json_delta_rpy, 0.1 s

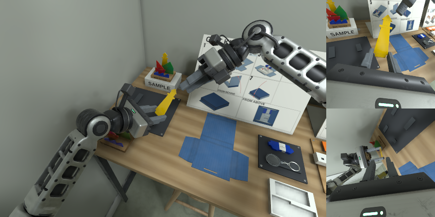R 496 -69 217, -7 74 -67, 49 -56 -67, 30. L 469 20 130, 58 -68 -46, -78 -62 -7, 39. Base. Head 0 46. Camera 120 1 516, 69 0 -72, 1 -100 0

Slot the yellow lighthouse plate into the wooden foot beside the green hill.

{"left": {"position": {"x": -1.5, "y": -1.0, "z": -0.1}, "grip": 0.26}}
